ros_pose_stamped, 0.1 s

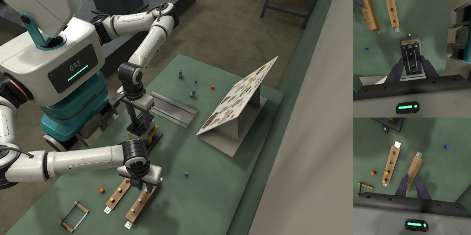R 547 -168 97, 0 0 -100, 97 26 0, 26. L 384 30 152, 0 0 -100, -100 -1 0, 58. Base. Camera 781 -351 882, -31 52 -80, 86 52 1
right_pose: {position: {x: 0.5467, y: -0.1683, z: 0.0975}, orientation: {x: 0.609, y: 0.793, z: 0.002, w: 0.001}}
right_gripper: {position: 0.0260}
left_pose: {position: {x: 0.3845, y: 0.0303, z: 0.1521}, orientation: {x: -0.712, y: 0.703, z: 0.000, w: 0.000}}
left_gripper: {position: 0.0576}
base: {forward: 0.0000, left: 0.0000, turn_left: 0.000}

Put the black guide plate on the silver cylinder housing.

right_pose: {position: {x: 0.5466, y: -0.1684, z: 0.0975}, orientation: {x: 0.609, y: 0.793, z: 0.002, w: 0.001}}
left_pose: {position: {x: 0.3845, y: 0.0303, z: 0.1471}, orientation: {x: -0.712, y: 0.703, z: 0.000, w: 0.000}}
left_gripper: {position: 0.0477}
base: {forward: -0.0002, left: 0.0000, turn_left: 0.000}
